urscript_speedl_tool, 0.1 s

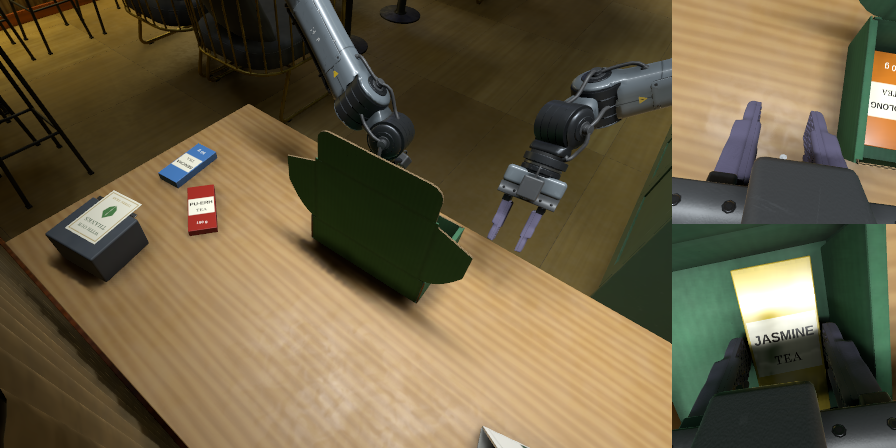R 71 650 559, -23 97 -13, -79 -11 61, 63. L 328 554 443, -30 80 -52, -80 9 59, 38. Base. Camera 678, 3 77 64, 100 -5 0

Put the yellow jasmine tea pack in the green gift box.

speedl(in_tool([0.034, -0.002, -0.227, 0.00, 0.00, 0.00]), a=5) # right
rq_move(85) # right
speedl(in_tool([0.000, 0.000, 0.000, 0.00, 0.00, 0.00]), a=5) # left
rq_move(152) # left
set_base([0.000, 0.000, 0.00])
